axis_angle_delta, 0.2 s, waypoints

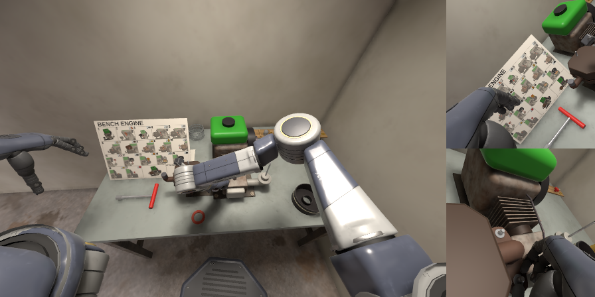R 418 64 106, 0 1 -100, 75 -66 0, 8, tips 18 31 106, 18 63 108, 6 44 71, -10 41 61, -21 38 55. L 298 435 362, 0 0 -100, -99 17 0, 96, tips 15 12 123, 21 -106 124, 4 -106 125, -13 -107 122, -28 -104 102. Base. Head 5 47. Camera 112 9 676, 68 5 -73, 8 -100 0

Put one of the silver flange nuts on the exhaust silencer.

right position: 0.0 0.0 1.2; rotation: -0.67 0.18 0.72 0.9; gripper: 0.9; thumb: 0.0 0.0 0.0; index: 0.0 0.1 0.1; middle: 0.0 0.0 0.3; ring: 0.0 0.0 0.2; little: 0.0 0.0 0.3
left position: 0.0 0.0 0.0; rotation: -0.98 -0.08 -0.18 0.2
base: 0.0 0.0 0.0
